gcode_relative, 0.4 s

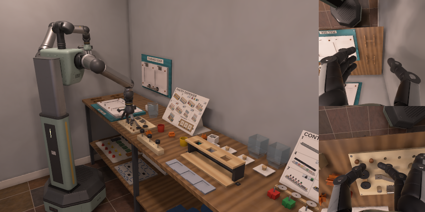R 63 -592 888, 1 0 -100, 54 84 1, 27, tips 0 -23 145, 23 101 131, 0 21 147, -23 102 130. L 578 191 1272, -1 0 -100, 63 77 -1, 76, tips 0 48 145, 23 -46 147, 0 -46 146, -23 -46 147. Base. Camera -1442 -1523 1619, 86 39 -32, 41 -91 0

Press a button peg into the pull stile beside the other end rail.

T1 G91 G1 X5.1 Y-2.4 Z-27.0 A0.0 B0.0 C0.0 S26.8
T2 G91 G1 X0.0 Y0.0 Z0.0 A0.0 B0.0 C0.0 S76.5
